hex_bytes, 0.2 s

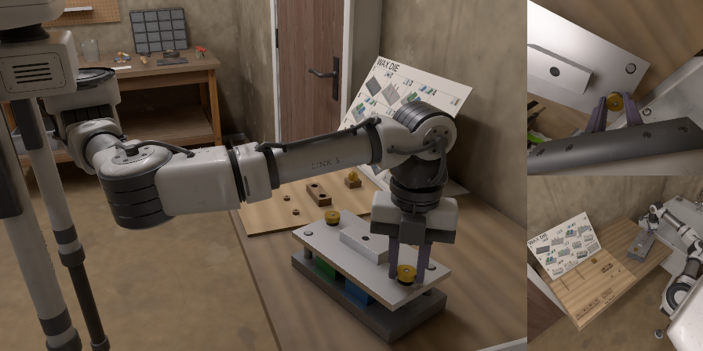R 194 420 524, 0 100 0, 95 0 -32, 27. Base. Camera 519, -2 43 90, 100 5 0

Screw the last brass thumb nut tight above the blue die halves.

7FC7FB8027F2802DB7FF9800800800
